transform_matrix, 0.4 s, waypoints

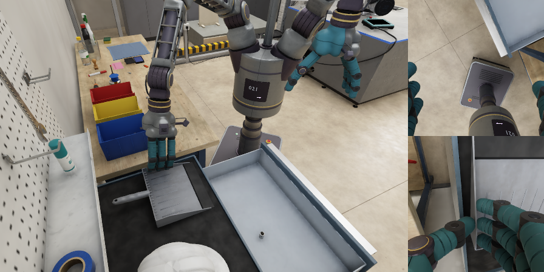R 941 -257 1010, 33 2 -94, 68 69 25, 0, tips 0 -16 232, 37 12 234, 0 12 234, -37 13 235. L 539 290 1266, 0 0 -100, 29 -96 0, 202, tips 0 120 232, 37 -117 234, 0 -117 234, -37 -117 234. Camera 1485 149 1741, -70 -26 -66, -35 94 0
right matrix: -0.653 0.681 0.332 0.941 0.726 0.687 0.020 -0.257 -0.215 0.254 -0.943 1.010; gripper: 0.000; thumb: 0.000 -0.016 0.232; index: 0.037 0.012 0.234; middle: 0.000 0.012 0.234; ring: -0.037 0.013 0.235
left matrix: 0.958 0.288 -0.002 0.539 0.288 -0.958 0.001 0.290 -0.001 -0.001 -1.000 1.266; gripper: 0.202; thumb: 0.000 0.120 0.232; index: 0.037 -0.117 0.234; middle: 0.000 -0.117 0.234; ring: -0.037 -0.117 0.234

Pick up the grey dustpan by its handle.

right matrix: -0.653 0.680 0.333 0.940 0.726 0.687 0.020 -0.257 -0.215 0.255 -0.943 1.009; gripper: 0.021; thumb: 0.000 -0.030 0.232; index: 0.037 0.026 0.234; middle: 0.000 0.025 0.234; ring: -0.037 0.026 0.235
left matrix: 0.958 0.288 -0.002 0.539 0.288 -0.958 0.001 0.289 -0.002 -0.001 -1.000 1.267
